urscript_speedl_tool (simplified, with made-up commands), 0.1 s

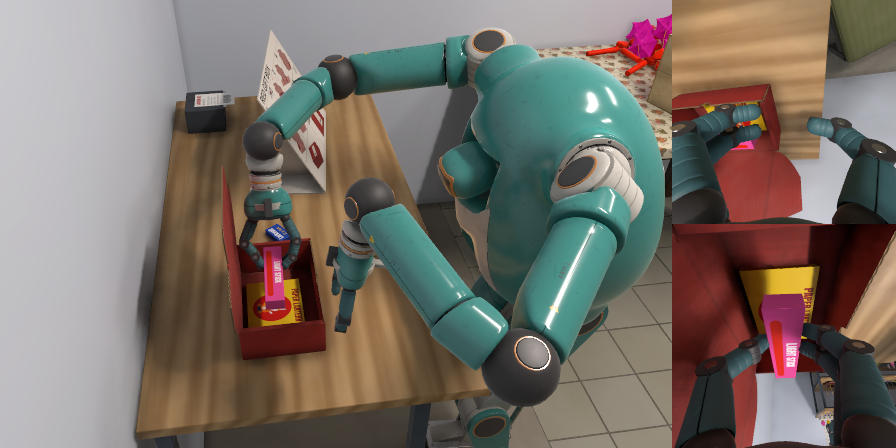R -127 807 902, 4 93 -36, 99 1 14, 31, tips 0 -24 145, 12 24 146, -12 24 146. L 5 757 725, -18 98 6, -5 5 -100, 45, tips 0 32 129, 12 -30 131, -12 -31 130. Base. Camera 915, 0 62 78, 100 0 0

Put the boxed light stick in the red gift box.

right: speedl(in_tool([0.022, -0.001, 0.052, 0.00, 0.00, 0.00]), a=5)
right: rq_move(223)
right: set_thumb([0.000, 0.000, 0.000])
right: set_index([0.000, 0.000, 0.000])
right: set_middle([0.000, 0.000, 0.000])
left: speedl(in_tool([0.000, 0.000, 0.000, 0.00, 0.00, 0.00]), a=5)
left: rq_move(164)
left: set_thumb([0.000, 0.000, 0.000])
left: set_index([0.000, 0.000, 0.000])
left: set_middle([0.000, 0.000, 0.000])
set_base([0.000, 0.000, 0.00])
